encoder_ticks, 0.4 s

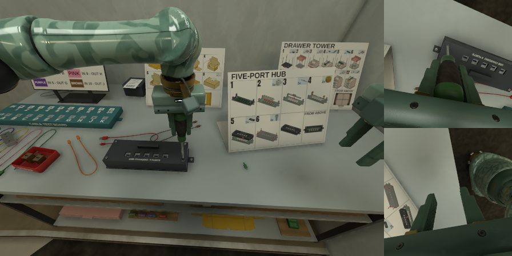R joints 114 72 -77 124 -125 140 92, 377 -322 232, 0 0 -100, -100 0 0, 38. L joints 119 20 -94 99 143 -110 -59, 458 46 198, 0 1 -100, -13 99 1, 29. Torso joints 275. Base. Camera 176 4 466, 74 4 -68, 5 -100 0
3346,2864,1169,3458,625,3641,3095,38,3399,2277,981,3176,3672,798,1378,29,275,0,0,2048

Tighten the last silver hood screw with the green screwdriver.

3346,2864,1169,3458,625,3641,3095,38,3503,2256,854,3166,3698,934,1852,19,275,0,0,2048
